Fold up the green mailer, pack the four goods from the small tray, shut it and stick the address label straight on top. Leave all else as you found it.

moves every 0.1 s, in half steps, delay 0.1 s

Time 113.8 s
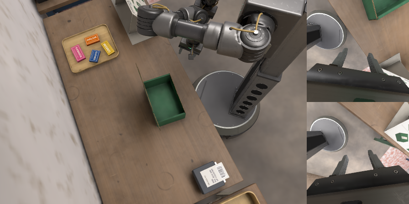C570 R541785467484598507409483538060e524685503 L523800426484598507410482539061e485704406

B564499482
B564499481
B563499482
B558499484
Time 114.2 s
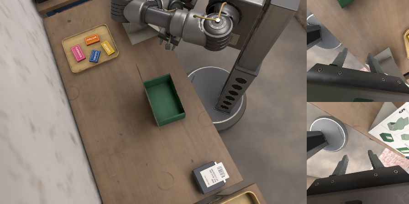C570 R518785481484598508411483543060e504685517 L498800441485598508412483543061e459704423

B551499486
B541499488
B529499492
B516499496
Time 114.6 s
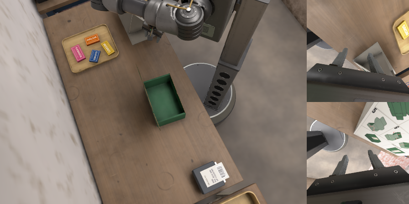C570 R501785493485599508413483546060e488685530 L480800454485599508413483547061e439704438

B506499502
B500499508
B499499516
R499500498 B499499524
